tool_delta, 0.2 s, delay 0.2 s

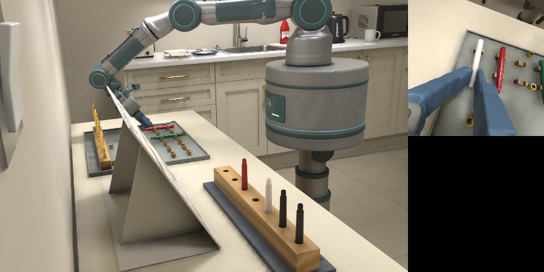R -235 415 1499, 58 79 18, 30 -1 -95, 9. Base. Camera 444, -1 30 95, 100 4 0

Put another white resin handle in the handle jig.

R508500491500500500491 B500500500
